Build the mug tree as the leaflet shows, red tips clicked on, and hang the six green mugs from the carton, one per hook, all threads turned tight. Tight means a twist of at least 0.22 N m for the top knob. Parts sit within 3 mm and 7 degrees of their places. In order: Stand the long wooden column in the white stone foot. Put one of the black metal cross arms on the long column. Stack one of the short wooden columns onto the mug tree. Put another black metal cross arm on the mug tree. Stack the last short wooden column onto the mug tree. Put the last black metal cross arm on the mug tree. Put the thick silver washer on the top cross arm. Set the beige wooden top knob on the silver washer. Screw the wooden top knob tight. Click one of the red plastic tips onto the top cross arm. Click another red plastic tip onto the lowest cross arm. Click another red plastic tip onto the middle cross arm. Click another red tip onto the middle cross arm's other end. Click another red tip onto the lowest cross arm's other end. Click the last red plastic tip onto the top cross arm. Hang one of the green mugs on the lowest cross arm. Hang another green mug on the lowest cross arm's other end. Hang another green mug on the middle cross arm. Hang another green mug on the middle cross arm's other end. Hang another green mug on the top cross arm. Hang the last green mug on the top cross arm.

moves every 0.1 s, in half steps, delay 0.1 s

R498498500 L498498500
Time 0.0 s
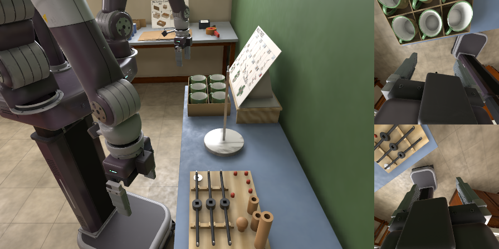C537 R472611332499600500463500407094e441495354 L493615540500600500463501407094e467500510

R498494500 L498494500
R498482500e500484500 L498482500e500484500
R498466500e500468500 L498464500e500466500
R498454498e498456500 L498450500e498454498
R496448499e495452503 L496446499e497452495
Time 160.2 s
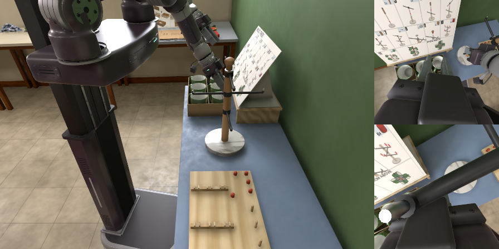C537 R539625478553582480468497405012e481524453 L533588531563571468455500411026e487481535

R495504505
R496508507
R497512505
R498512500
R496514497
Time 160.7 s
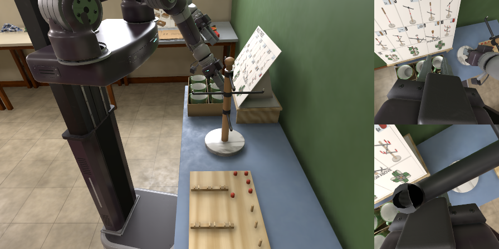C537 R538626480553582479468497405012e481526454 L533588530563571468455500411026e487480535

R496516497502500502500
hold
hold
hold
hold
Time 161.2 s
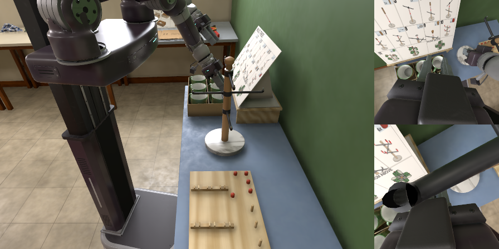C537 R538626480554582480468497405012e481527454 L533588530563571468455500411026e488481535

R497514493
hold
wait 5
R497506495501500504500
R495500495
R497498495
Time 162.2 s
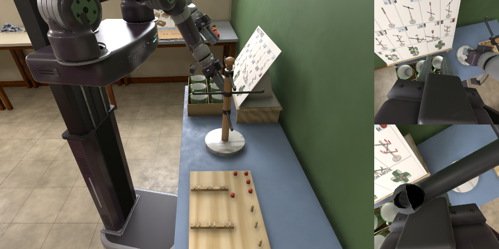C537 R538626480553582480468497405012e481526454 L533588530563571468455500411026e488481535

R497498495
R497498493
hold
hold
hold
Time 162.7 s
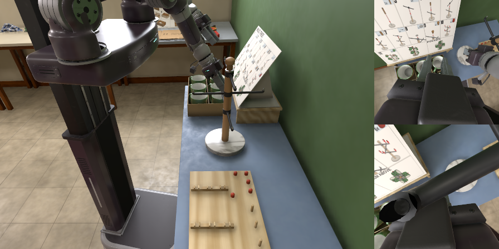C537 R538626479552583480468497405012e481525453 L533588531563571468455500411026e487480535

hold
hold
R500502500
R500508502
R500512502
R498514500
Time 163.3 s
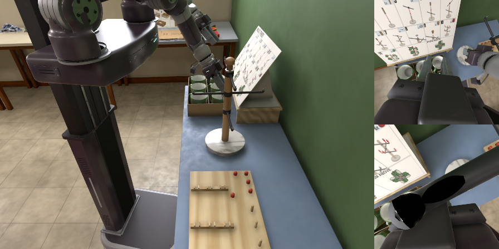C537 R538627480552583480468497405012e481526454 L533588530563571468455500411026e487480535

R498514500
hold
R498514498
hold
R499514496
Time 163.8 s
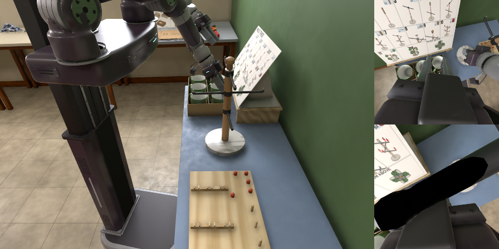C537 R538627480553582480468497405012e481528454 L533588530563571468455500411026e488481535

R499514496
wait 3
R499516496
hold
hold
R499514494
hold
hold
R497506495
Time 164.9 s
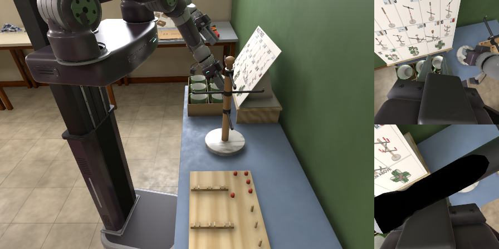C537 R539627480553582480468497405012e481528454 L533588530563571468455500411026e488481535

R497500495
R497498495
R497500495502500502500
hold
hold
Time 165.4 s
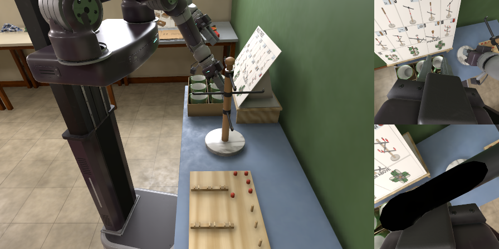C537 R538627480552583480468497405012e481527454 L533589531563571468455500411026e487481535

hold
hold
R496502497
R496508497
R496512497
R496514497
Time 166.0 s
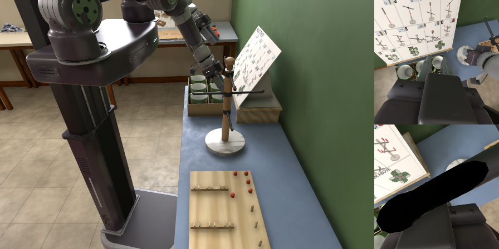C537 R538627480553583480468497405012e481527454 L533588530563571468455500411026e487480535

hold
hold
hold
hold
hold
hold
R497514495
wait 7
R497516495
hold
R497518493500500502500
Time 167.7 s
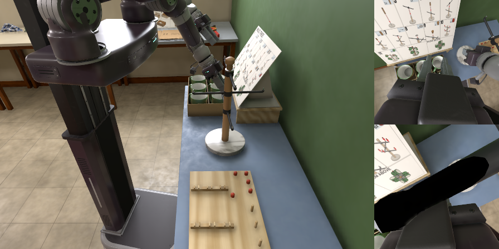C537 R538627480553582480468497405012e481528454 L533588530563571468455500411026e488481535

hold
R497520493
hold
hold
hold
hold
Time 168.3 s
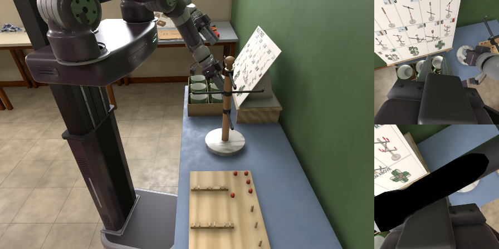C537 R538627480553582480468497405012e481528454 L533588530563571468455500411026e488481535

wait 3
R498514491
R495508493
R495504495499500504500
R496498497
R496490497
R496480497
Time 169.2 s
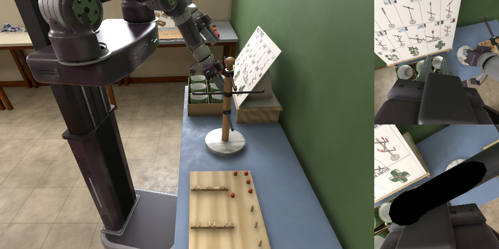C537 R538627480552583479468496405012e481527454 L533589531563571468455500411026e488481535

R496480497
hold
hold
hold
hold
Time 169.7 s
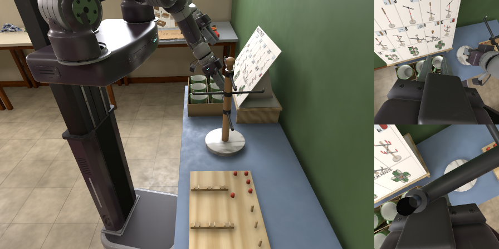C537 R538625479552583479468496405012e481525454 L533588530563571468455500411026e487480535

hold
R496500497
R496506497
R498512500
R500514500
R498516500
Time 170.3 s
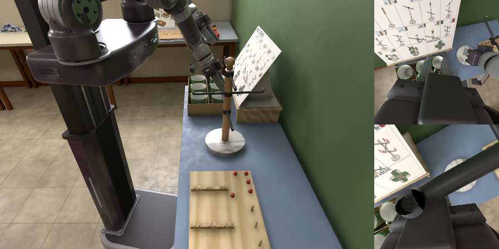C537 R538626480552583479468496405012e481526454 L533588530563571468455500411026e487480535

hold
R496510499
R496510497
R496512497
R496514497
hold
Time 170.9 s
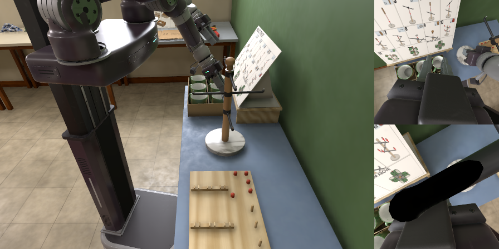C537 R538627480553582479468496405012e481528454 L533588530563571468455500411026e488481535

R496514497
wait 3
R497514495
hold
hold
R497516495501500504500
R497518495
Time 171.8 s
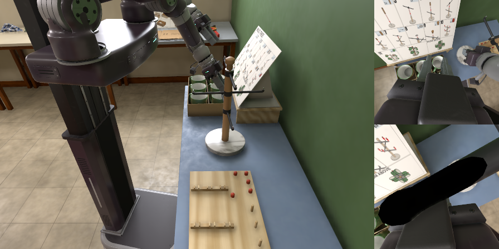C537 R538627480553582479468496405012e481528454 L533588530563571468455500411026e488481535

R497520495501500504500
hold
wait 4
R498520491
hold
hold
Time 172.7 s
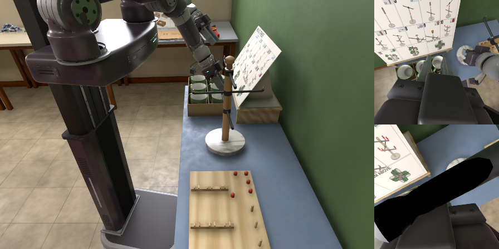C537 R538628480552583480468497405012e481528454 L533588530563571468455500411026e488481535

hold
R495514493501498506500
R495510493
R495504495
R495500495
R494490499
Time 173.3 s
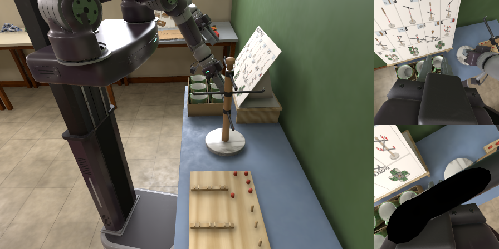C537 R538627480551584480469496405012e481527454 L533588530563571468455500411026e488481535

R494480499
R496480499
hold
hold
hold
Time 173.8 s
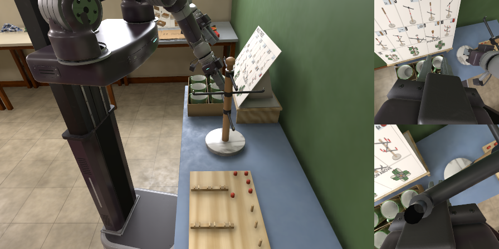C537 R537625480550584480469496405012e481524453 L533588530563571468455500411026e487480535

hold
hold
hold
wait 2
R500502498
R500508498
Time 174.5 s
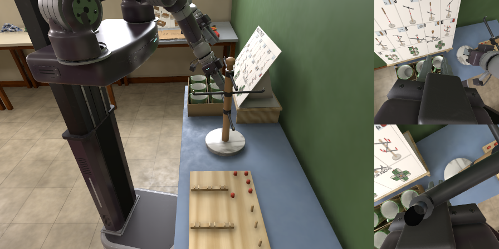C537 R538625480550584480469496405012e481524453 L533588530563571468455500411026e487480535

R498512498
R498514498
R496514497
R496514497
hold
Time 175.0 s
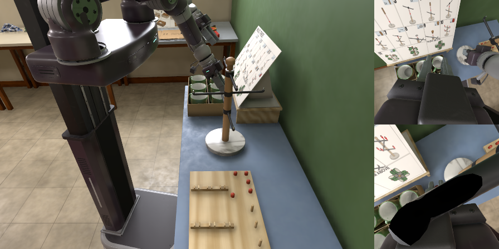C537 R538627480551584480469496405012e481527453 L533588530563571468455500411026e488480535

R498512498
R498514498
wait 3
R497514495
hold
hold
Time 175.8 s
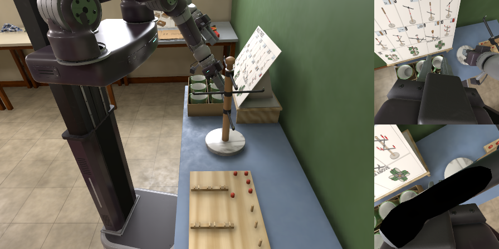C537 R538627480551584480469496405012e481528454 L533588530563571468455500411026e488481535

hold
R497516495
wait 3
R497506493499500504500
R497500493
R497500493501500504500
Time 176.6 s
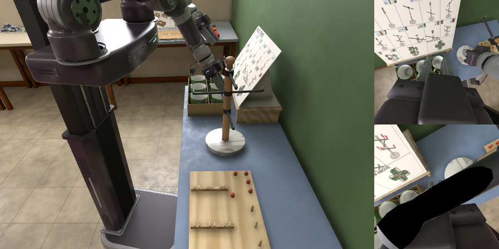C537 R538627480551584480469496405012e481527454 L533588530563571468455500411026e488481535

R495500493
hold
hold
hold
hold
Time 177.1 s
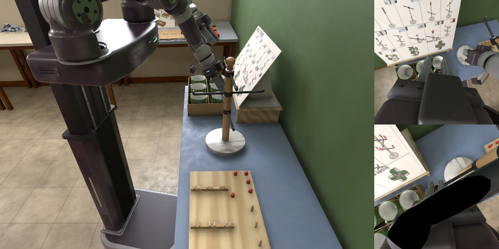C537 R538627480550585480469496405012e482526453 L533588531563571468455500411026e487480535

R495506493
R495512493
R495516493
R495518493
hold
R495516493
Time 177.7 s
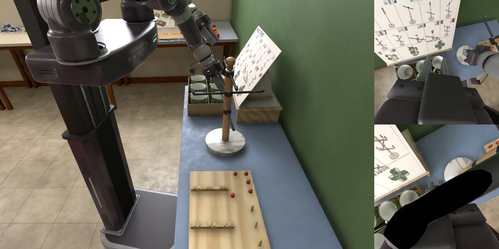C537 R538627480550584480469496405012e482527453 L533588530563571468455500411026e488481535

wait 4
R495514493
hold
hold
R495516493
hold
R495514493
hold
hold
R495506493
R495500493
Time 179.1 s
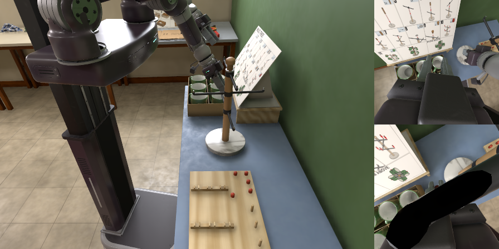C537 R538627480550584480469496405012e481527453 L533588530563571468455500411026e488481535

R497500493
R498500491
hold
hold
hold
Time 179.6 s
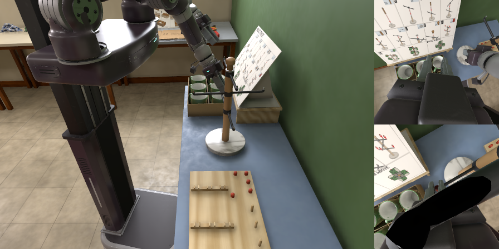C537 R538627480549585481469496405012e482526453 L533588531563571468455500411026e487480535

hold
R500504492
R500510490
R502516490
R502518490
hold
R500516490
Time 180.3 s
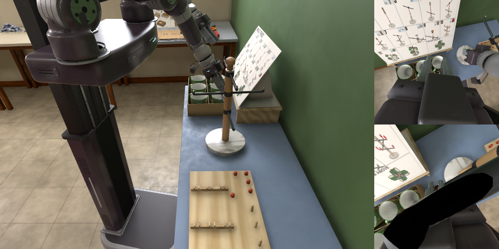C537 R538627480550584481469496405012e482527453 L532588530563571468455500411026e488481535

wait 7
R500514490
hold
hold
R500516490
hold
hold
R500506492
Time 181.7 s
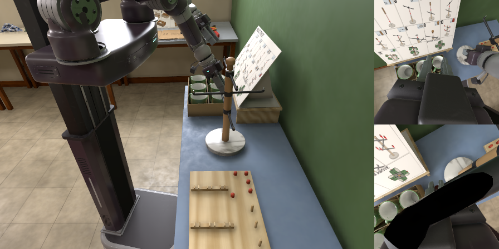C537 R538627480550584480469496405012e482527453 L533588531563571468455500411026e488481535

R498498491
hold
R500498490
hold
hold
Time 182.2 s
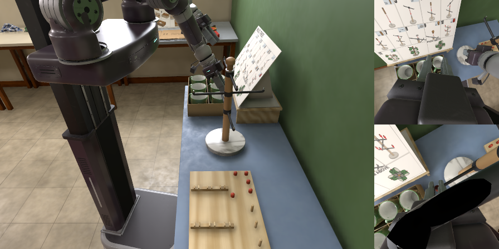C537 R538627480549585481469496405012e482526453 L533589531563571468455500411026e487480535

hold
R498498491
hold
R498504489
R498510489
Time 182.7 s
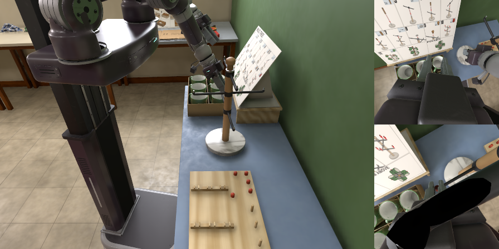C537 R538627480549585481469496405012e482526453 L533588531563571468455500411026e487480535

R498514489
R498518489
hold
hold
hold
hold
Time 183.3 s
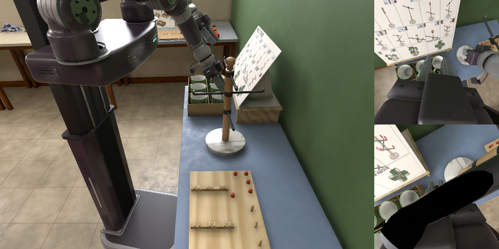C537 R538627480550584481469497405012e482527453 L533588530563571468455500411026e488481535

R499516487
hold
R499514487
hold
R498516489
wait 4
R496510489498502502500
R496506491
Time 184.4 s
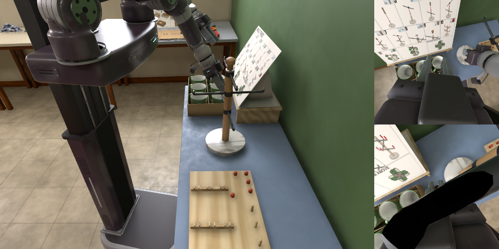C537 R538627480550584481469496405012e482527453 L533588531563571468455500411026e488481535

R496500491
R496494491498500502500
R496486491498500502500
R496478491
R496484491
